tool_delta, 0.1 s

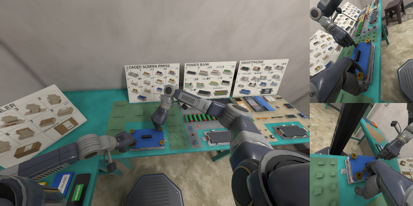R 36 588 314, -1 100 -1, -57 -1 -82, 24, tips 15 21 124, 15 77 125, 7 44 74, -10 40 66, -21 39 59. L -138 587 185, 0 100 0, -77 0 -64, 23, tips 15 -21 125, 15 -76 126, 6 -43 74, -10 -40 66, -21 -39 60. Base. Camera 666, 0 76 65, 100 0 0

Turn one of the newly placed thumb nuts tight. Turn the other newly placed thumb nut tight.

R494484499501500500498t500500500i500496500m500500500r500500500l500500500 L506517500500500500498t500500500i500503499m500500499r500500500l500500500 B500500500
